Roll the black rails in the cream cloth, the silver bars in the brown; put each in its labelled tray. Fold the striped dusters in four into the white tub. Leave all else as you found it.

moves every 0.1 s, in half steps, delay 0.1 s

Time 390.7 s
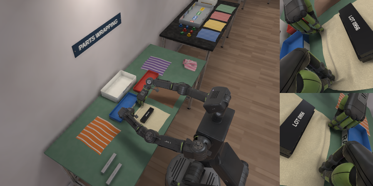C547 R505851535499600500434500425000t514548623i522554627m504549626r487549621l472551609e590802534 L480850498500600501464501407000t514453623i523449626m507450626r488453621l473451609e520801422

Rt500490502i500501500m499506501r500505501l500505500 L504498500
R503498498t500481502i501511501m499511501r500510501l499509501
Rt500474502i500517500m499521501r500519501l500516500 L505498501
R504498500500498500500t500479500m500515500r501514500l500516500 L507496503
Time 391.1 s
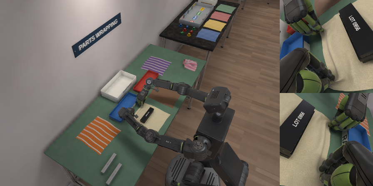C547 R505851535499600500434500425006t515537624i523559627m503556626r487557622l472559610e590802534 L481850498500600501464501407000t514453623i523449626m507450626r488453621l473451609e520801422

Ri499510498m500513499r501510499l501512499 L508496505i495522489
R503498498r500506499l501507499 L509496504
Rt500499500 L509496504
Ri499500500m501501500 L507496503
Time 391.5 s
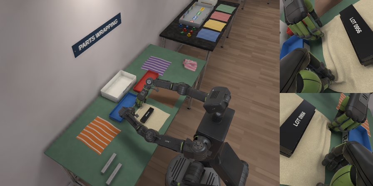C547 R505851535500600500435499424036t515521624i522572625m503572625r488571621l472574609e590802534 L482850500500600501464501407000t514452623i523448626m507449626r488453621l473451609e520801423

R503498498500498500500 L507496503
R504498500 L505496501
hold
hold
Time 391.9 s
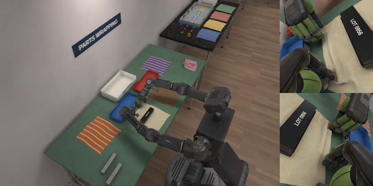C547 R505851536500600500435499424036t515521624i521572626m504573625r487573621l473575609e589802533 L482849501500600501464501407000t514452623i523448626m507449627r488453621l473451609e521801424

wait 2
R503502498
R503506498
R502508496
R502508496
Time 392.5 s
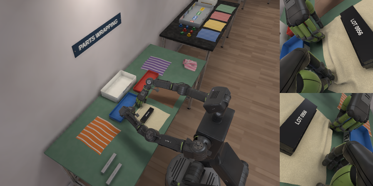C547 R506852536500600500435499424036t515521624i521572626m504573625r487573621l473575609e590802533 L482849501500600501464501407000t514452623i523448626m507449627r488453621l473451609e521801424

R503508498
R503510498t501501500
hold
R503512498
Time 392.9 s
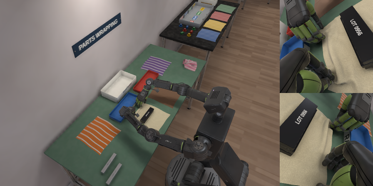C547 R505852535499600500435499424036t514520624i521571625m504573625r487573621l473575609e589802533 L482849501500600501464501407000t514452623i523448626m507449627r488453621l473451609e521801424

hold
Rt501502501i501501500
Ri501502500
Rt501503501
R504512500t501503500i500501500
Ri499500500
hold
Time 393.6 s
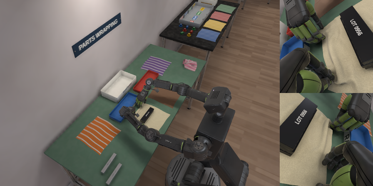C547 R505852535500600500435500424036t515521625i522573625m504573625r487573621l473575609e589802533 L482849501500600501464501407000t514452623i523448626m507449627r488453621l473451609e521801424

Rt501503500i500499500
R505510497500500500500i500499500
hold
R503510498499500498500t501503499
hold
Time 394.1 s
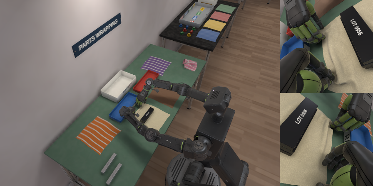C547 R505852535500600501435501424036t515521625i521572625m504573625r487573621l473575609e589802533 L482849501500600501464501407000t514452623i523448626m507449627r488453621l473451609e521801424

hold
hold
hold
Rt500504500i500496500m500495500r500495500l500495500
Rt500503501
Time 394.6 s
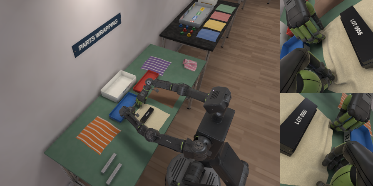C547 R505853535500600500435500424033t515524624i521571625m504572625r487573621l473575609e588802532 L482849501500600501464501407000t514452623i523448626m507449627r488453621l473451609e521801424

Rm500495500l500495500
R504510500500500500500t500503500i500496500m500495500r500495500l500495500
Rt500504500i500496500m500495500l500495500
Rt500505500i500496500m500495500r500495500l500495500
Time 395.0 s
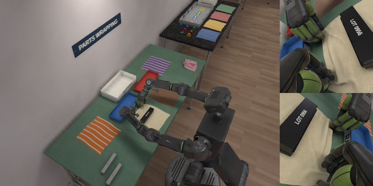C547 R505852535500600500435500424024t515526624i521566625m504566626r487566621l472568609e588802532 L482849501500600501464501407000t514452623i523448626m507449627r488453621l473451609e521801424

R503510498i500496500m500494500r500495500l500495500
Rt500505500i500496500m500495500r500495500l500496500
R504508495498500501500t500505500i500496500m500494500r500495500l500496500
Rt500505500i500496500m500494500r500495500l500496500
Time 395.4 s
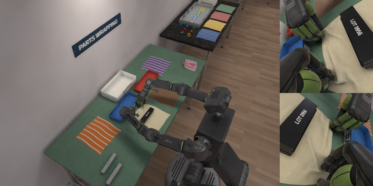C547 R505852535500600500435500424015t515530625i521561625m504559626r487560621l472562609e588802532 L482849501500600501464501407000t514452623i523448626m507449627r488453621l473451609e521801424

R503510498t500505500i500496500m500494500r500495500l500496500
Rt500506500i500495500m500494500r500495500l500496500
Rt500506500i500495500m500494500r500495500l500495500
R503508498t500506500i500495500m500494500r500495500l500495500
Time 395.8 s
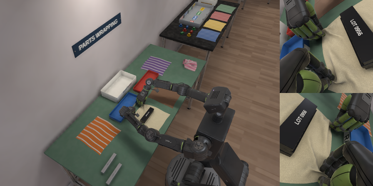C547 R505852535499600500435499424003t515535625i521556625m504552626r487554622l472557609e589802533 L482849501500600501464501407000t514452623i523448626m507449627r488453621l473451609e521801424

Rt500506500i500495500r500495500l500495500
Rt500507499i500494499m500497499r500495500l501495500
Rt500503499i500493499
Rt501510497i500495498m500496498
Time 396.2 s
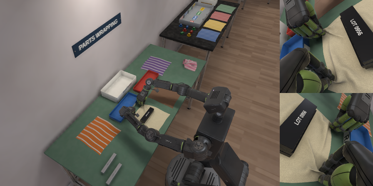C547 R505852535499600500435499424000t515537626i521553626m504549627r487548622l472551609e589802533 L482849501500600501464501407000t514452623i523448626m507449627r488453621l473451609e521801424

Rt502523491i499489495m501493496l500499500
Rt504535483i498483492m501489494
Rt505539480i498481491m501488493
hold
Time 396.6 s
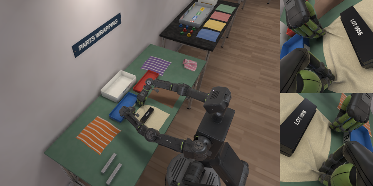C547 R505852535499600500435499424000t515539625i521552626m506549626r487547622l472549609e589802533 L482849501500600501464501407000t514452623i523448626m507449627r488453621l473451609e521801424

Ri498479490
hold
hold
hold
R505502497i497480490 L503494498
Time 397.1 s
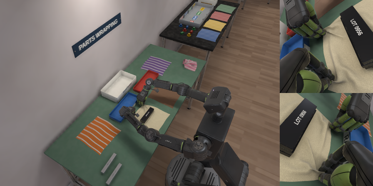C547 R505852535499600499435499424000t516540625i522552626m507549626r487547622l472549609e589802533 L482849501500600501464501407000t514452623i523448626m507449627r488453621l473451609e521801424

R507496496501500502500 L504488495501500502500
R507488493502500503500 L504484495502500503500
R509478492504500502500 L506482494503500505500
R509476492506500506500 L507480493505500509500
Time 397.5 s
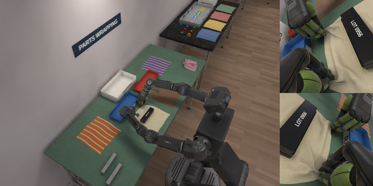C547 R505851534498600500435499424000t516540625i521553626m507549626r487547622l472549609e591803535 L482847501498600502464501407000t514452623i523448626m507449627r488453621l473451609e520802421

R511476491506500510500 L511480491506500510500
R513478490507500512500 L513482490507500512500
R514478489507500512500 L515482491507500512500
R518482487507500512500 L517480490507500512500
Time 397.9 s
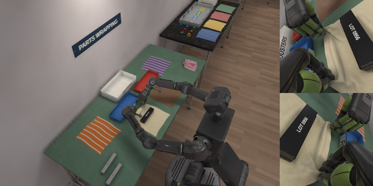C547 R507846533490599506435498424000t516541625i521553626m507549626r487547622l472549609e597805540 L484843499490599507464503407000t514452623i523448626m507449627r488453621l473451609e517805413

R519482486507500512500 L518482487507500512500
R521482485507500512500 L521482485507500512500
R521484485507500512500 L523484484507500512500
R518488487506500510500 L518486487506500510500
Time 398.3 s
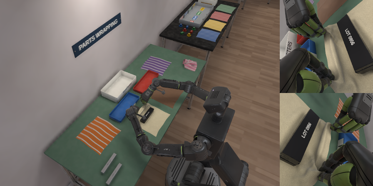C547 R511842530481597512436497424000t516541625i521553626m507549626r487547622l472549609e605808545 L488840497481597512463504407000t514452622i523448626m507449627r488453621l473451609e515808403

R514492492504500507500 L514490492504502507500
R507494496 L507494496
hold
hold
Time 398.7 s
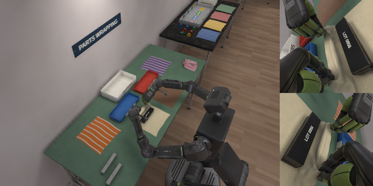C547 R513841529477596514436496424000t516541625i521553626m507549626r487547622l472549609e610809547 L490838495477596515463505407000t514452622i523448626m507449627r488453621l473451609e515809398

hold
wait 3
R500498500 L500498500
hold
hold
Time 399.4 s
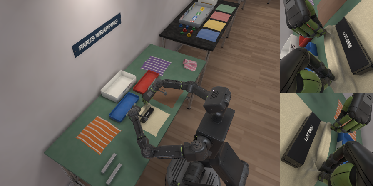C547 R513841529477596514436496424000t516541625i521553626m507549626r487547622l472549609e610809547 L489838496477596515462505407000t514452622i523448626m507449627r488453621l473451609e515809399

L502496499
hold
hold
R505496497505498504500 L505498497501500506500
R510496494508496509500 L510496494505502511500e497500480
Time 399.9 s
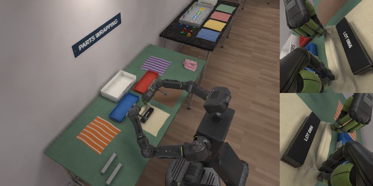C547 R513841529477596514436496424000t516541625i521553626m507549626r487547622l472549609e610809547 L489838496477596515462505407000t514452622i523448626m507449627r488453621l473451609e515809399

R515496491511496514500 L514496489508504516500
R518494487514496519500 L518494487509506523500
R518494487515494521500 L520496487510508524500
R519496489516494518500e536504513 L519496489509506523500
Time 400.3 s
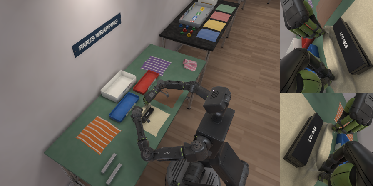C547 R515840528467592522438496421000t516541625i521553626m507549626r487547622l472549609e615811549 L492837494465592520459504409000t514452622i523448626m507449627r488453621l473451609e514810392

R519498489516494518500 L519498489509506523500
R519498486514494519500 L520500487511506522500
R520500487514494519500 L520500487511506522500
R520500487517494520500 L520500487510508524500
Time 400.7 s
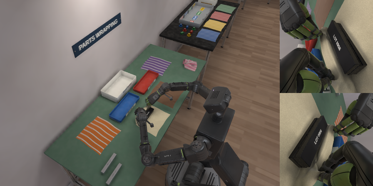C547 R518839525452583530443497418000t516541625i521553626m507549626r487547622l472549609e623812552 L495837492451583529454504411000t514452622i523448626m507449627r488453621l473451609e515813385

R520502487517494520500 L520500487508506525500
R520502487516494518500 L520502487507504524500
R520504487518496517500 L520504487507506524500
R520506487518496517500 L520506487507506524500
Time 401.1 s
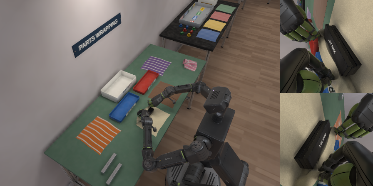C547 R522839523439570537447499415000t516541625i521553626m506549626r487547622l472549609e631815553 L499837490439570536450501413000t514451622i523448626m507449627r488453621l473451609e517816379

R520508487518496517500 L520506487507504524500
R521508485519496519500 L519508486508504525500
R522508486519496519500 L522508486508504525500
R520508487518496517500 L522510486507504524500
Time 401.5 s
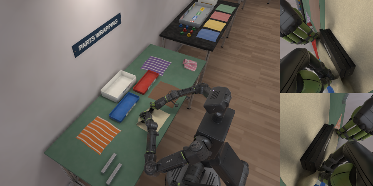C547 R526841520429555544449503414000t516541625i521553626m506548626r487547622l472549609e638819552 L503838487428555543447496415000t514451622i523448626m507449627r488453621l473451609e520821373

R517508490515496512500 L517506490506504517500
R514506492510496508500 L512504493503502512500
R507502496505498504500 L505500497502502508500
L502500499
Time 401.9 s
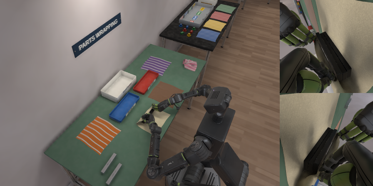C547 R529842519423543547451508413000t516541625i521553626m506548626r487547622l472549609e644823550 L506839485423543546446492416000t514451622i523448626m507448627r488453621l473451609e524825369

R501500497
hold
hold
hold
hold
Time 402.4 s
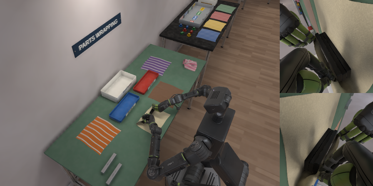C547 R529842518422542547452508413000t516541625i521553626m506548626r487547622l472549609e644823550 L506840485422542547445492417000t513451622i523448626m508447627r488453621l473451609e524826369

R502498499
Rt502527487i499486494m498494496r500505501l499504501 Lt505482490i497516493m497509494r499496501l498496501
R503496501t500504496i500503498m498508499r499515502l498514502 L501496497t503504499i499499498m497496497r499485501l498486502
Rt499484500i499517500m498525502r499526502l499521501 L502496496t501525503i499482500m498486499r499476500l499479501
Rt498478500i499520499m500520500r500518500l501522499 L502496496499500498500t502531503i498478500m499484499r500481500l501479500
R502496499t499476501i499518500m500517499r501509498l502513498 Lt503534503i498477499m500485500r501490499
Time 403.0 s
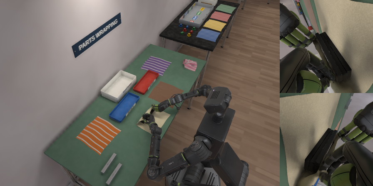C547 R530842518423542547452508413001t516541623i522558625m504557626r486561624l471561611e644823550 L506839485422542547445492417000t513452620i523446625m504443625r487440622l471439611e524825369

R502494499t499489500i500507500m500506498r501505498l501507499 L501496497t501514500i498490499m499491499r501494500l501493499
R502494499500502500500t500497500 Lt500503500i499497500m500495500
Lt499497501m500498500
Rt500501500
